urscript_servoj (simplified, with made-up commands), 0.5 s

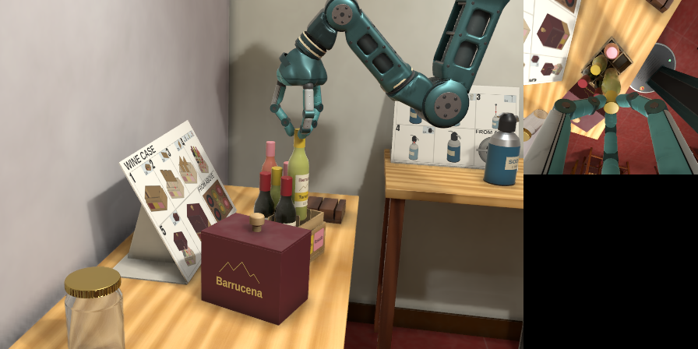R joints -25 8 129 -11 -98 -167, 407 134 288, -1 1 -100, -99 -12 0, 17, tips 0 -16 151, 15 9 151, -14 8 151. Torso joints 812. Base. Camera 28 1242 537, 37 -89 -28, -92 -39 2
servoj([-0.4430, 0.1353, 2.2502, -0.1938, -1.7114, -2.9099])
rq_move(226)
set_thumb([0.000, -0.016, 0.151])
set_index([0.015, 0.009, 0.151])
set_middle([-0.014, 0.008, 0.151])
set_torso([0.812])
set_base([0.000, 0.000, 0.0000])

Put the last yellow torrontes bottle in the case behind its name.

servoj([-0.4415, 0.0166, 2.0784, -0.1934, -1.4230, -2.8554])
rq_move(251)
set_thumb([0.000, 0.001, 0.142])
set_index([-0.006, -0.009, 0.135])
set_middle([0.005, -0.006, 0.138])
set_base([0.000, 0.000, -0.0002])
